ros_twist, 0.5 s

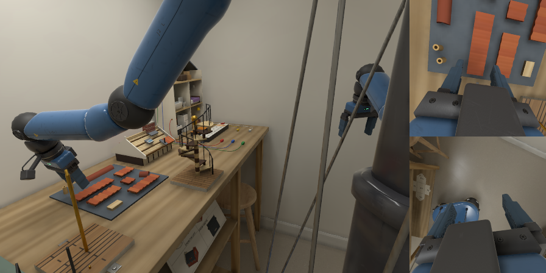R 462 -332 953, 16 -5 -99, -1 -100 5, 94. L 330 680 890, 32 -19 -93, -51 -86 0, 56. Base. Camera -343 295 1235, 95 -5 -31, -6 -100 -4

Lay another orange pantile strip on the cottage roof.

right_twist: {linear: {x: 0.000, y: 0.000, z: 0.000}, angular: {x: 0.00, y: 0.00, z: 0.00}}
right_gripper: {position: 0.094}
left_twist: {linear: {x: 0.000, y: 0.000, z: -0.029}, angular: {x: 0.00, y: 0.00, z: 0.00}}
left_gripper: {position: 0.056}
cmd_vel: {linear: {x: 0.000, y: 0.000}, angular: {z: 0.000}}
